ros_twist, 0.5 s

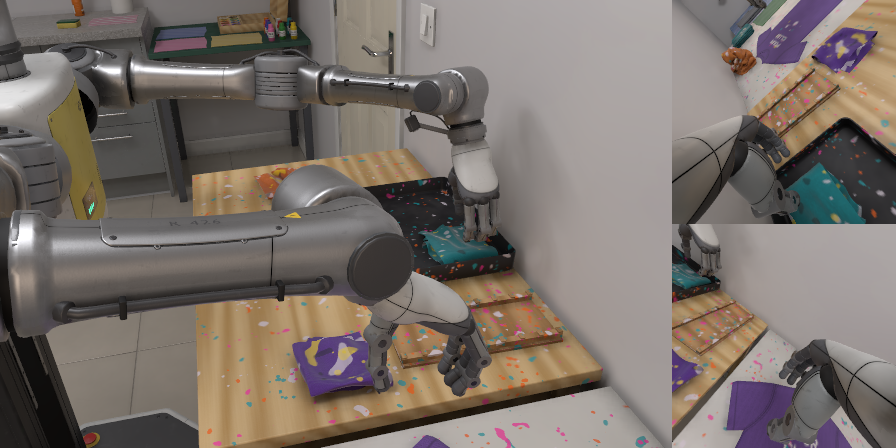R 514 -497 981, -8 1 -100, 100 0 -8, 59, tips 12 13 134, 25 88 135, 7 88 135, -11 89 131. L 755 -83 903, 10 28 -96, 0 96 28, 49, tips 13 -18 134, 25 -83 135, 6 -84 135, -11 -84 131. Base. Camera 350 -932 1427, 17 85 -49, 98 -22 -4

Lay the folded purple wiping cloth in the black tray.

right_twist: {linear: {x: 0.000, y: 0.000, z: 0.000}, angular: {x: 0.00, y: 0.00, z: 0.00}}
right_gripper: {position: 0.059}
right_thumb: {thumb_x: 0.000, thumb_y: 0.000, thumb_z: 0.000}
right_index: {index_x: 0.000, index_y: 0.000, index_z: 0.000}
right_middle: {middle_x: 0.000, middle_y: 0.000, middle_z: 0.000}
right_ring: {ring_x: 0.000, ring_y: 0.000, ring_z: 0.000}
left_twist: {linear: {x: -0.062, y: -0.052, z: 0.049}, angular: {x: -0.14, y: 0.03, z: 0.02}}
left_gripper: {position: 0.047}
left_thumb: {thumb_x: -0.001, thumb_y: -0.003, thumb_z: 0.000}
left_index: {index_x: 0.000, index_y: 0.002, index_z: 0.000}
left_middle: {middle_x: 0.000, middle_y: 0.002, middle_z: 0.000}
left_ring: {ring_x: 0.000, ring_y: 0.002, ring_z: 0.000}
cmd_vel: {linear: {x: 0.000, y: 0.000}, angular: {z: 0.000}}
